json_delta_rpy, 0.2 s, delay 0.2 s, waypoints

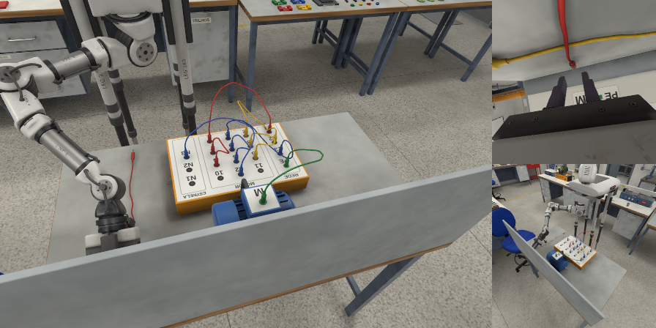R 895 -129 42, 84 -6 -54, 8 100 1, 30. Base. Camera 1209 53 746, -63 23 -74, 29 96 5

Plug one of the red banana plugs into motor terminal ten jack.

{"arm": {"position": {"x": 8.4, "y": 1.3, "z": -16.0}, "rotation": {"roll": 0.2, "pitch": 0.2, "yaw": -0.2}, "grip": 0.22}, "base": {"forward": -0.2, "left": -0.1, "turn_left": 0.0}}
